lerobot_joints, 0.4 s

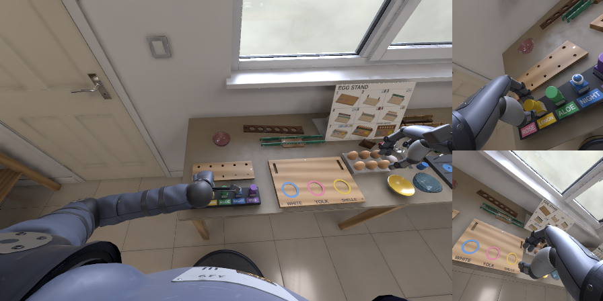R joints 81 93 -74 128 73 -65 39, 439 -381 1142, 0 0 -100, 100 0 0, 29, tips 15 25 124, 23 69 125, 6 69 125, -10 40 66, -22 39 59. L joints 24 36 -69 123 0 -93 83, 394 121 874, -1 0 -100, -97 -23 1, 19, tips 15 -27 125, 23 -61 125, 6 -61 125, -11 -43 56, -22 -41 51. Torso joints 800. Base. Head 9 53. Camera 124 12 1504, 60 9 -79, 15 -99 0
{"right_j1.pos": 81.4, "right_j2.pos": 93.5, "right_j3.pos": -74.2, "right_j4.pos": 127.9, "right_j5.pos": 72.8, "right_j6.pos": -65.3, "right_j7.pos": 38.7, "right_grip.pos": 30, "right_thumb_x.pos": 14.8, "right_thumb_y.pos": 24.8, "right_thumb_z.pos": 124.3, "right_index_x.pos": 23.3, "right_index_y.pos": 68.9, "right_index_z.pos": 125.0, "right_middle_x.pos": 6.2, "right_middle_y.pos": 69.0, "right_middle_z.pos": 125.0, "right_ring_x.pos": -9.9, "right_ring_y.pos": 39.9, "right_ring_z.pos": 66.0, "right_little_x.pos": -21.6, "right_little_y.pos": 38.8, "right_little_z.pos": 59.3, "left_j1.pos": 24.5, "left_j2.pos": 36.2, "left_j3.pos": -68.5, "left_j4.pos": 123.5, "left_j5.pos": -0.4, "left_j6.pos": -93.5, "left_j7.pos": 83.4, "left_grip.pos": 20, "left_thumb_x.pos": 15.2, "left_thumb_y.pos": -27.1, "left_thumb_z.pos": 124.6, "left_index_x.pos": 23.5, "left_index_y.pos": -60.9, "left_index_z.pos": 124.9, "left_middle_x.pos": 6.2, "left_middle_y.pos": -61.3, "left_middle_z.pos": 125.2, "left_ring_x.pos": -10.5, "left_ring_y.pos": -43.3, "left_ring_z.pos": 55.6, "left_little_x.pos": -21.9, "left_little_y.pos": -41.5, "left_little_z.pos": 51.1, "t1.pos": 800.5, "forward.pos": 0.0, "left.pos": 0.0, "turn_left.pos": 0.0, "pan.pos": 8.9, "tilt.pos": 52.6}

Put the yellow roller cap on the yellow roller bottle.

{"right_j1.pos": 81.5, "right_j2.pos": 93.6, "right_j3.pos": -74.2, "right_j4.pos": 128.0, "right_j5.pos": 72.9, "right_j6.pos": -65.3, "right_j7.pos": 38.7, "right_grip.pos": 30, "right_thumb_x.pos": 14.6, "right_thumb_y.pos": 24.8, "right_thumb_z.pos": 124.3, "right_index_x.pos": 23.4, "right_index_y.pos": 68.7, "right_index_z.pos": 124.9, "right_middle_x.pos": 6.2, "right_middle_y.pos": 69.1, "right_middle_z.pos": 124.9, "right_ring_x.pos": -9.9, "right_ring_y.pos": 40.0, "right_ring_z.pos": 65.6, "right_little_x.pos": -21.5, "right_little_y.pos": 38.8, "right_little_z.pos": 59.3, "left_j1.pos": 20.8, "left_j2.pos": 34.9, "left_j3.pos": -64.5, "left_j4.pos": 123.5, "left_j5.pos": -2.3, "left_j6.pos": -93.4, "left_j7.pos": 80.0, "left_grip.pos": 4, "left_thumb_x.pos": 16.5, "left_thumb_y.pos": -49.4, "left_thumb_z.pos": 117.6, "left_index_x.pos": 22.2, "left_index_y.pos": -52.0, "left_index_z.pos": 121.9, "left_middle_x.pos": 5.7, "left_middle_y.pos": -49.4, "left_middle_z.pos": 119.9, "left_ring_x.pos": -10.8, "left_ring_y.pos": -43.7, "left_ring_z.pos": 55.3, "left_little_x.pos": -21.4, "left_little_y.pos": -41.4, "left_little_z.pos": 51.2, "t1.pos": 800.1, "forward.pos": 0.0, "left.pos": 0.0, "turn_left.pos": 0.0, "pan.pos": 8.9, "tilt.pos": 52.6}
